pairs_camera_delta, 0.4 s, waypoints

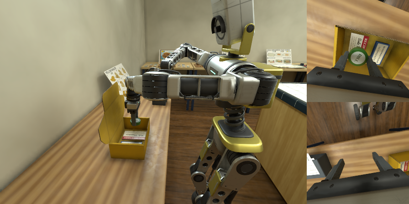R 79 -30 990, 1 92 40, -8 40 -91, 85. L -97 98 803, 1 92 40, -8 40 -91, 54. Base. Camera 517, -1 -92 -40

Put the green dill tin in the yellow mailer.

R: position x=+0 y=+0 z=+0 | L: position x=-1 y=+56 z=+25 rotation rx=+0.2 ry=-0.4 rz=-0.1 grip=-10 | base forward=+0 left=+0 turn_left=-0.1
